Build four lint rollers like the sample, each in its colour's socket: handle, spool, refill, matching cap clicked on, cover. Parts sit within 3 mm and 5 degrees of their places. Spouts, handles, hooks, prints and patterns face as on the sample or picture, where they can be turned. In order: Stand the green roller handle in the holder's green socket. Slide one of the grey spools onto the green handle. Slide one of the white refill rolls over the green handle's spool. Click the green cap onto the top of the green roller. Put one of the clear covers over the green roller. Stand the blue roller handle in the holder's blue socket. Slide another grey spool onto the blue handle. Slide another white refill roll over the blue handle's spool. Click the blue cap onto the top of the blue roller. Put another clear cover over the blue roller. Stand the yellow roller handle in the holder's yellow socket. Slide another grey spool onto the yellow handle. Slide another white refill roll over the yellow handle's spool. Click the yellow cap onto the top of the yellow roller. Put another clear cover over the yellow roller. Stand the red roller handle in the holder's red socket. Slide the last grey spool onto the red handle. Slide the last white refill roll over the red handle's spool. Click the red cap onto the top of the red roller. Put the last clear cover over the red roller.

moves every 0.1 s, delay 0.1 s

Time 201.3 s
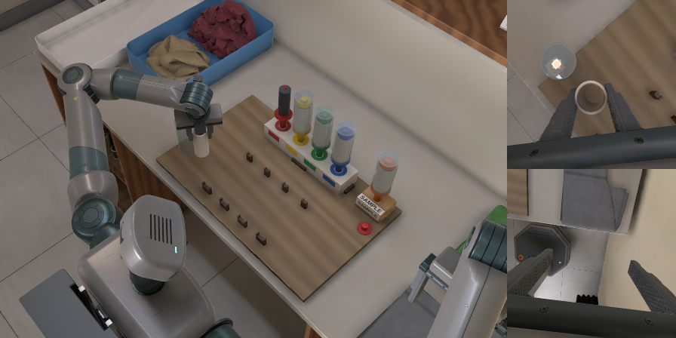C552 R587747352500600500568500427128e544713287 L461829535495594533599500515045e383776533

L541448507500522499500
L543451510501523499500
L545454512501523499500
L547456516501523500500
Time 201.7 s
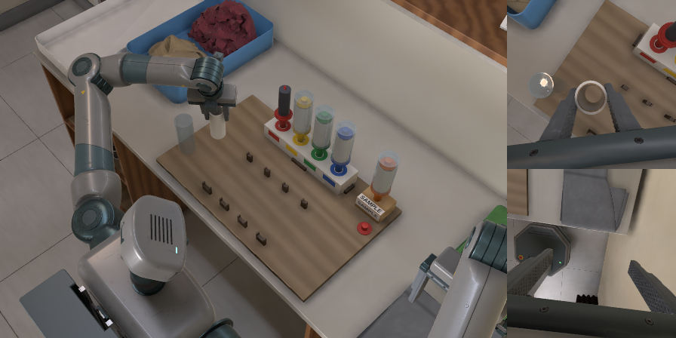C552 R587747352500600500568500427128e544713287 L476810538504594533599500488045e393768534

L548458518501523500500e534479498
L549460520501523499500
L549462522501522499500
L549464523501522499500
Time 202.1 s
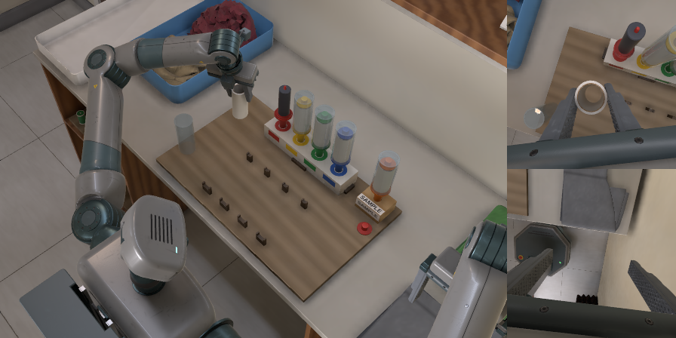C552 R587747352500600500568500427128e543713287 L494795545513594530592500460045e405761534

L550466524501522499500
L550469524501522499500
L548474524501519499500
L541487521501514499500
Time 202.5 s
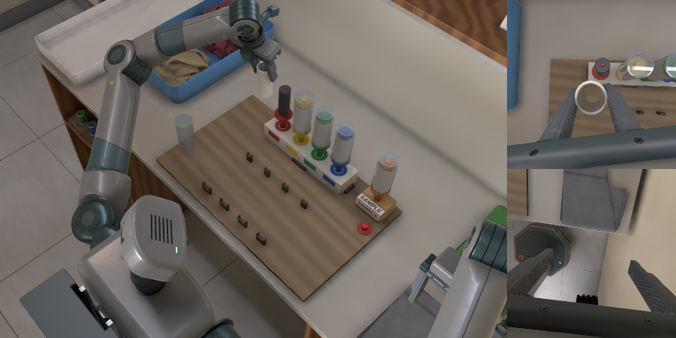C552 R587747352500600500568500427128e543713287 L512783553521594525577499437045e421755532

L532500516501508499500
L519510510
L508513505501501499500
L501510502
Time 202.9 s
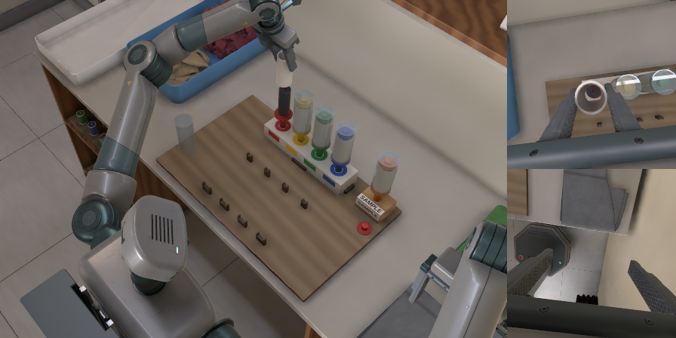C552 R587747352500600500568500427128e543713287 L525781559525594522568499427045e433754529

hold
hold
hold
L499502499
